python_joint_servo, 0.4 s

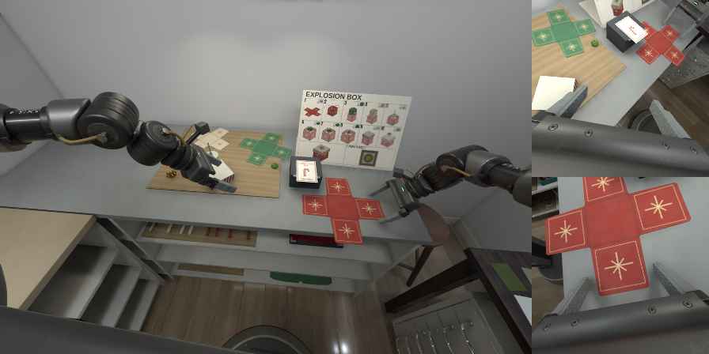R joints 84 39 -114 59 -48 41 -153, 605 -327 817, -3 56 -83, 100 6 0, 110. L joints 99 54 -101 126 -46 -10 -74, 514 190 999, 38 -51 -77, -80 -60 0, 110. Torso joints 723. Base. Camera 130 11 1419, 68 10 -73, 14 -99 0
right.servo_j([1.460, 0.681, -1.988, 1.025, -0.845, 0.720, -2.679])
right.gripper.move(0.110)
left.servo_j([1.736, 0.949, -1.761, 2.206, -0.807, -0.171, -1.289])
left.gripper.move(0.110)
torso.move(0.723)
base.move(0.000, 0.000, 0.000)

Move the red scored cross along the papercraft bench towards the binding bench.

right.servo_j([1.453, 0.676, -1.990, 1.014, -0.838, 0.724, -2.682])
right.gripper.move(0.078)
left.servo_j([1.736, 0.948, -1.761, 2.206, -0.807, -0.172, -1.288])
